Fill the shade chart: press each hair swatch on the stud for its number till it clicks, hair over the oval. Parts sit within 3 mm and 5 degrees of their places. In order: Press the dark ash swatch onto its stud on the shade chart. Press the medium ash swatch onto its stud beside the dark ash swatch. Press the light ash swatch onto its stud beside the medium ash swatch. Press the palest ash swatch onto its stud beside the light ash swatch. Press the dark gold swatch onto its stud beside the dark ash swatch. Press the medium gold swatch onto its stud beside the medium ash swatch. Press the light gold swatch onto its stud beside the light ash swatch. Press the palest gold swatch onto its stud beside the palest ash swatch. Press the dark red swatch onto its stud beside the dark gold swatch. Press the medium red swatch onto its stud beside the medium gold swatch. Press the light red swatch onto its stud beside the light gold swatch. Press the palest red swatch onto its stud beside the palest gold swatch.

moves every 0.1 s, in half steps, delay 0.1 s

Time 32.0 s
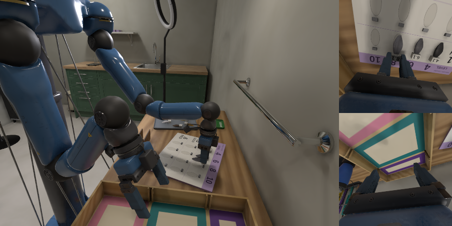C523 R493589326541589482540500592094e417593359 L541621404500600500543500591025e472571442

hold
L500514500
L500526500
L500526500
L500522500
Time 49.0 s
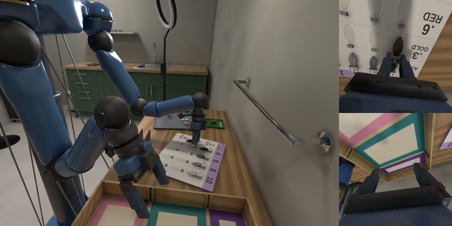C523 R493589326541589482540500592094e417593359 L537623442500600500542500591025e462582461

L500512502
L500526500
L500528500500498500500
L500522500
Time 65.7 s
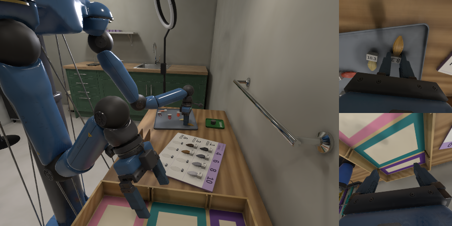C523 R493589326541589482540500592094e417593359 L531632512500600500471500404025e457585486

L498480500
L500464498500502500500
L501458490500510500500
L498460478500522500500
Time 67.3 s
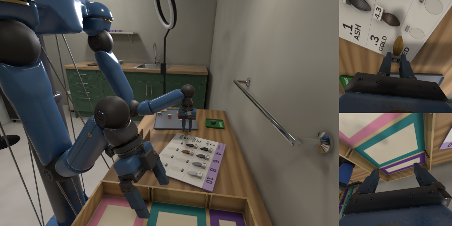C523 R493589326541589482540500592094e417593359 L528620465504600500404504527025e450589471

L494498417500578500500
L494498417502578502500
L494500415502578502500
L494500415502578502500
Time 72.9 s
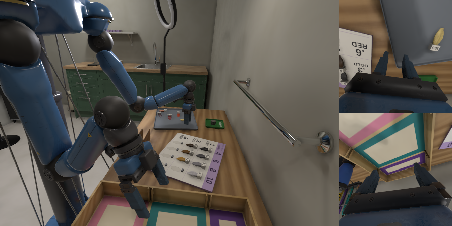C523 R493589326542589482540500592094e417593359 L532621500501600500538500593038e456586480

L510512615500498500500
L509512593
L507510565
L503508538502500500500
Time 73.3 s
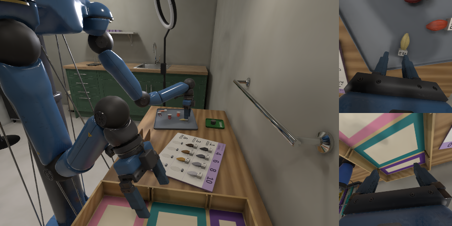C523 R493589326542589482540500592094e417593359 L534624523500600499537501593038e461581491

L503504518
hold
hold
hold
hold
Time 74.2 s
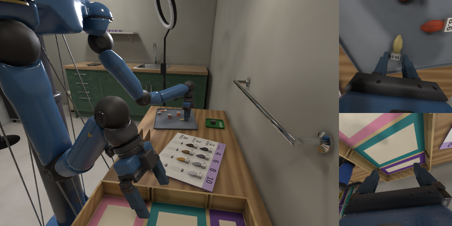C523 R493589326542589482540500592094e417593359 L534629527500600500537500593038e462580493

hold
L500502500
hold
hold
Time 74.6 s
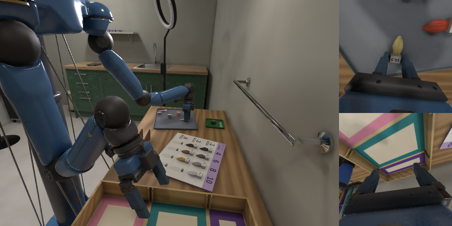C523 R493589326542589482540500592094e417593359 L534632527500600500537500593029e462580493

hold
L500496500
L500480500
L498462496
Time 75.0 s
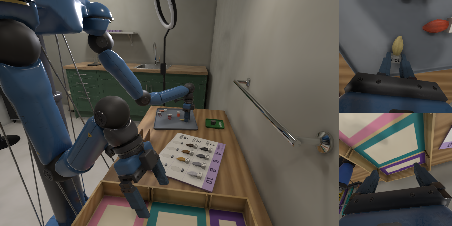C523 R493589326541589482540500592094e417593359 L534631527500600500537500593025e462580493

L497456482
L495462464
L493470435
L488480409
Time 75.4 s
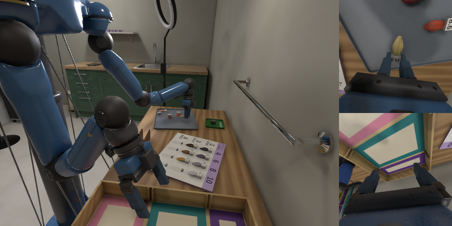C523 R493589326541589482540500592094e417593359 L533623521500600500537500593025e462581491

L484488387500502500500
L483492374500502498500
L481496368500502496500
L481500366498502494500
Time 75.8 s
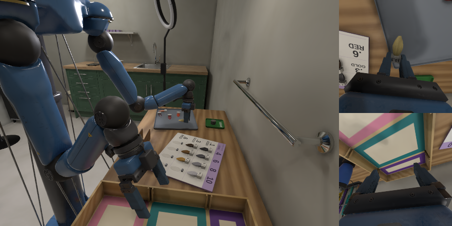C523 R493589326541589482540500592094e417593359 L530620495502600501538499592025e456586481

L481500368498502496500
L483500368498502498500
L483500366496502498500
L481502366
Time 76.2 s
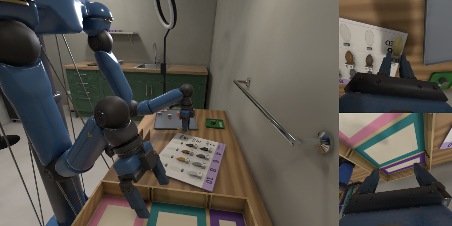C523 R493589326541589481540500592094e417593359 L526620466505600501539498592025e449589472

L483500366
L483500366498502502500
L483502366500502506500
L483504366499502508500
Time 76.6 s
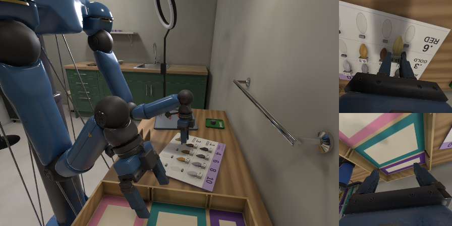C523 R493589326541589481540500592094e417593359 L522620437504600500540499591025e448589463

L483506366500502506500
L485508371500502504500
L486508389
L488508411
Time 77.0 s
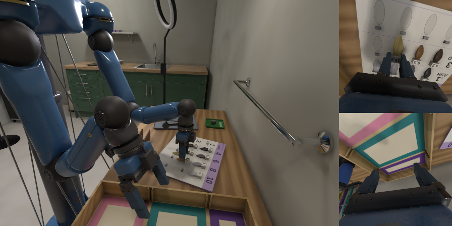C523 R493589326541589482540500592094e417593359 L518622409500600501542499591025e453585451

L492508439
L496504466
L499502484
hold
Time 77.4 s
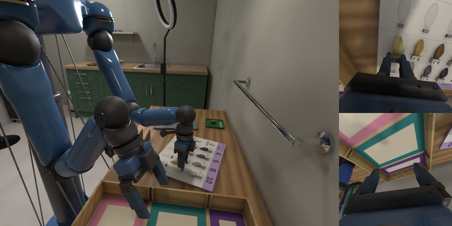C523 R493589326541589482540500592094e417593359 L517623397500600500542500591025e455582445

hold
hold
L500514502
L500526502500502500500
L500526502
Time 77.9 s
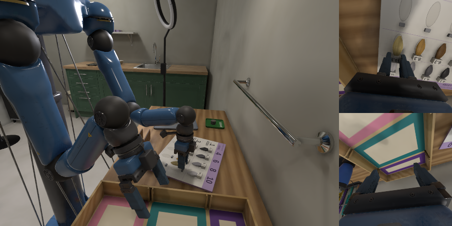C523 R493589326542589482540500592094e417593359 L517624397500600500542500591025e455582444

L500522500
L500524500
L500528500
L500534500
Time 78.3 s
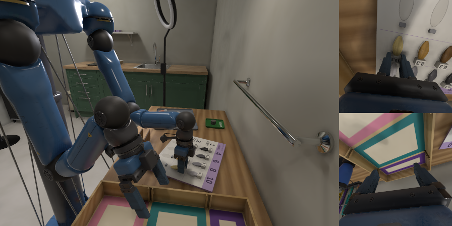C523 R493589326542589482540500592094e417593359 L517630397500600500543500590025e454582445

L500538500
L500520502
L500500502
L500496502
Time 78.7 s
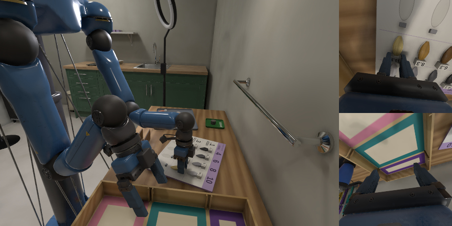C523 R492589326542589481540500592094e416593360 L517630397501600500542500591025e454582445

hold
hold
hold
L500494500
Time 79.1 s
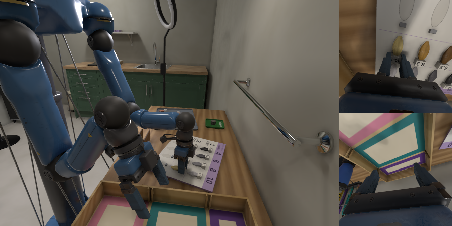C523 R493589326542589482540500592094e417593359 L517630397500600500542500591025e454583445

L500494500500500500513
hold
hold
hold
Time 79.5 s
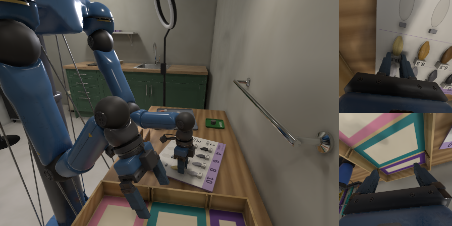C523 R493589326541589482540500592094e417593359 L517630397501600500542500591032e454583445

L498498500
L500486500
L500472502
L497468516500494500500
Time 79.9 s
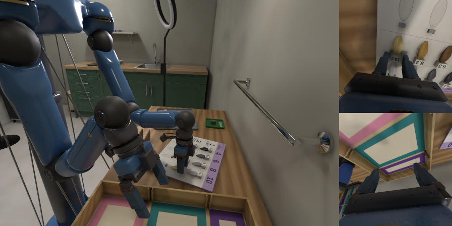C523 R493589326541589482540500592094e417593359 L517628397500600500542500591038e454583445

L492470533500486500500
L486478559500476498500
L482484583498466496500
L479490603494458494500
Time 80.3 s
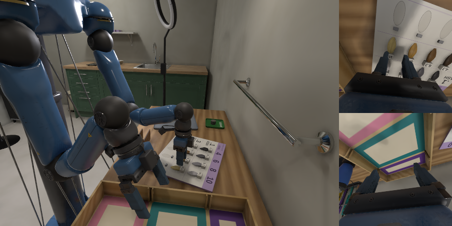C523 R493589326541589482540500592094e417593359 L515621405501600500533500594038e452585449

L476494617493452491500
L475498621494450494500
L475500621496450496500
L473502620498450496500
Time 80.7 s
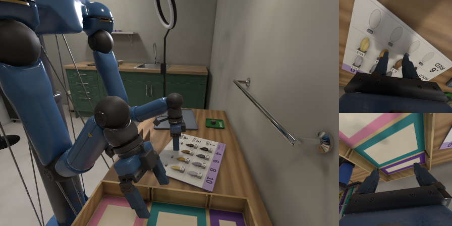C523 R493589326542589482540500592094e417593359 L510620429507600496499504600038e439592462

L473502620498450496500
L475500623500450498500
L475500623500452500500
L475502621500452500500
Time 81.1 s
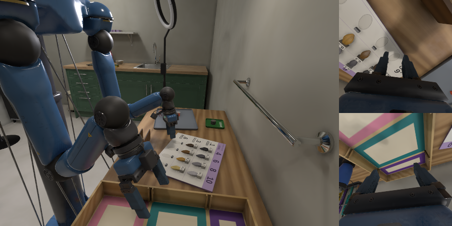C523 R493589326542589482540500592094e417593359 L504620455511599497462507592038e426594471

L475502621500450500500
L475500623502450500500
L475500623502450500500
L477502623502450500500
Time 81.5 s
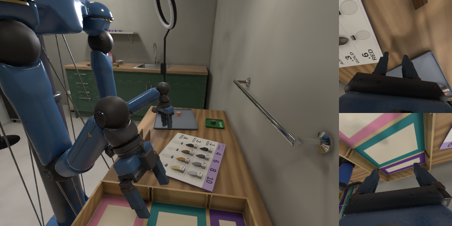C523 R493589326542589482540500592094e417593359 L499620482512599501431508572038e420595473

L477502623500450500500
L475500623500450500500
L475500623500450502500
L475504625500450504500
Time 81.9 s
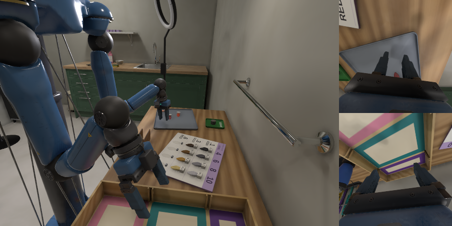C523 R493589326542589482540500592094e417593359 L493620508511599504409508541038e421594474

L477508625500450504500
L477510625498450506500
L477512621494452506500
L479512603494458506500
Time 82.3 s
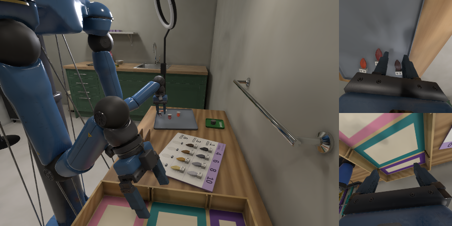C523 R493589326542589482540500592094e417593359 L488621535506600505400506504038e429593483

L484512583493466508500
L490510557495478508500
L494506534498486504500
L497502516
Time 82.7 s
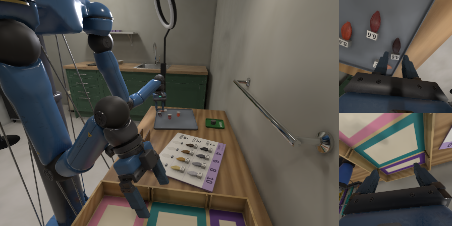C523 R493589326542589482540500592094e417593359 L484624553500600500402500478038e436590494

hold
hold
hold
L500516498
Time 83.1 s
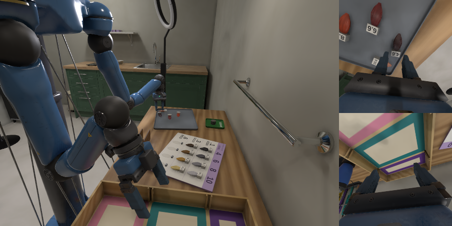C523 R493589326542589482540500592094e417593359 L483624555500600500403500475038e436590495

L500530496
L500528498
L500516500500500500474
hold
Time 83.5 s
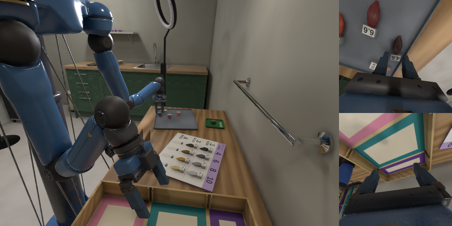C523 R493589326541589482540500592094e417593359 L483630555500600500403500476038e435590494

hold
hold
hold
hold
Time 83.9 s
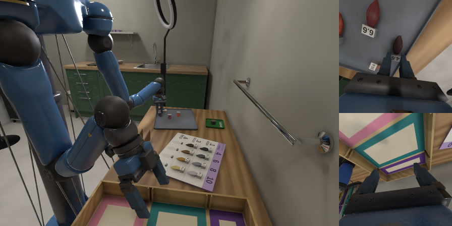C523 R493589326542589482540500592094e417593359 L483630555500600500403500476025e435590494

L500496500
L500480500
L500462498
L505458484504508496500
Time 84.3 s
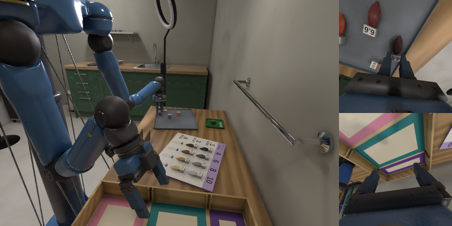C523 R493589326541589482540500592094e417593359 L483627555500600500403500476025e435590494

L510462467511520493500
L520470441511536491500
L528478416511552493500
L535488396508564497500
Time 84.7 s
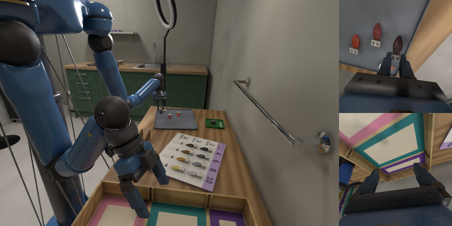C523 R493589326541589481540500592094e417593359 L487619545506600507400506496025e433592489

L540494385506570498500
L542496381504574500500
L543500379504576500500
L543502379502574500500
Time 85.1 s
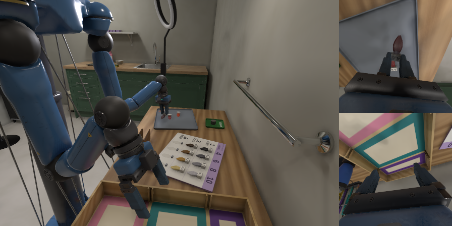C523 R493589326541589481540500592094e417593359 L496618520511599508413506548025e428594479

L543500379502574502500
L543500379502574502500
L543502379502576502500
L543504379502576502500
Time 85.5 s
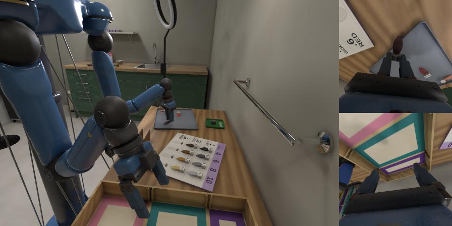C523 R493589326541589481540500592094e417593359 L505618493513599504452503588025e427594475

L543504379502574504500
L545506379504574504500
L542508383504574506500
L535510396501564508500
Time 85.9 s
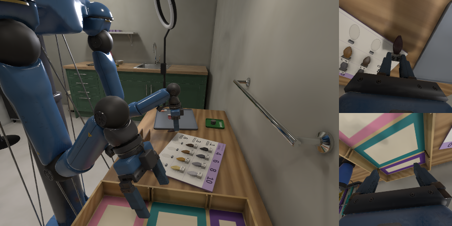C523 R493589326541589481540500592094e417593359 L514619467511599501507499600025e434593472

L530508418501552508500
L520506445502536504500
L512504469500520502500
L505502486500508502500
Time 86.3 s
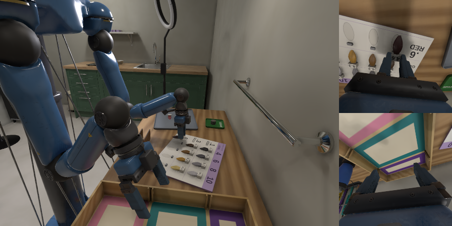C523 R493589326541589482540500592094e417593359 L520621451506600499540498592025e443591467

hold
hold
hold
L500514502500500506500
L500526502501500510500
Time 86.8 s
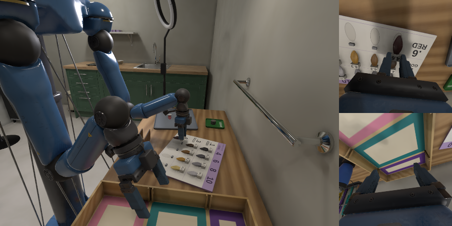C523 R493589326541589482540500592094e417593359 L520621450505600499542499591025e444591467

L500526500
L500522500
L500526500
L500528500500500500500
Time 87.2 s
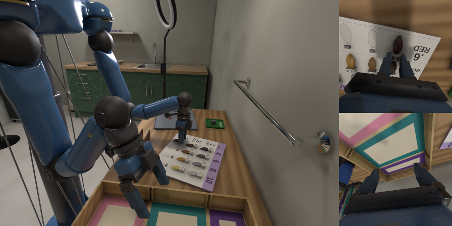C523 R493589326541589482540500592094e417593359 L520627450500600500542500591025e445590467

L500534500
L500546500
L500546500
hold
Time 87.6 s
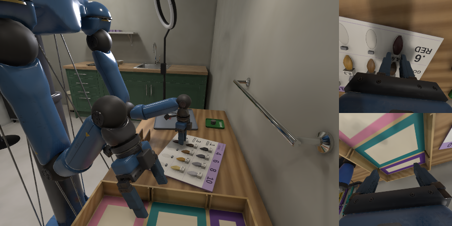C523 R492589326542589482540500592094e416593359 L520629450502600500542499591025e444590467

hold
hold
L500518502
L500500502
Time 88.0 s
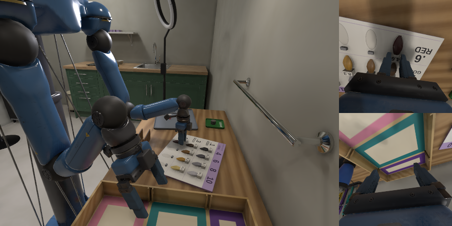C523 R492589326542589482540500592094e416593359 L520629450502600500542499591025e445590467

L500494500
hold
L498494500
hold
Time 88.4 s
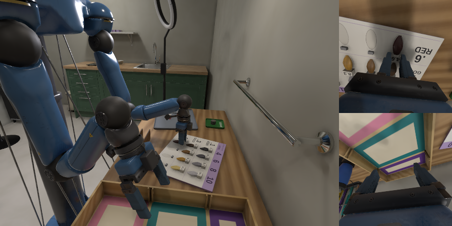C523 R494589326541589482540500592094e417593359 L520629450501600500542500591025e444591467

hold
L500496500500500500513
hold
hold
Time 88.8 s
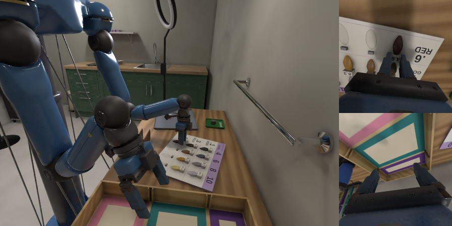C523 R493589326541589482540500592094e417593359 L520629450500600500542500591025e444590467

hold
hold
L500492500
L500480500
